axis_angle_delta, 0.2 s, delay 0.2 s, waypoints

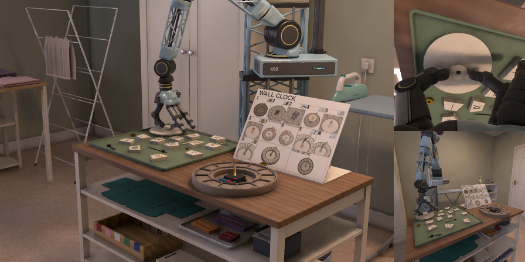R 150 -539 35, 3 2 -100, 66 75 4, 40, tips 0 -33 158, 30 125 157, 0 31 160, -30 120 161. Base. Camera 2711 -592 708, -96 7 -26, 7 100 0

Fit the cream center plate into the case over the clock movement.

position: 0.0 -0.1 -0.3; rotation: -0.55 -0.83 -0.11 0.1; gripper: 3.4; thumb: 0.0 0.2 0.0; index: 0.0 -0.2 0.1; middle: 0.0 -0.3 0.0; ring: 0.0 0.4 -0.4
base: 0.0 0.0 0.0
